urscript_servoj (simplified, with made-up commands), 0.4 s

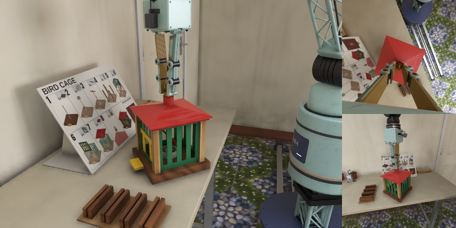R joints -20 26 96 0 59 167, 732 261 259, 0 0 -100, -55 83 0, 25. Torso joints 32. Base. Camera 767 1031 475, -5 -93 -37, -100 6 -1
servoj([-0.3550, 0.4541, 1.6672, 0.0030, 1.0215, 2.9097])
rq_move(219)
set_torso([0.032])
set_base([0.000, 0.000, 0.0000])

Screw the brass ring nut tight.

servoj([-0.3550, 0.4541, 1.6673, 0.0030, 1.0215, 2.9144])
rq_move(198)
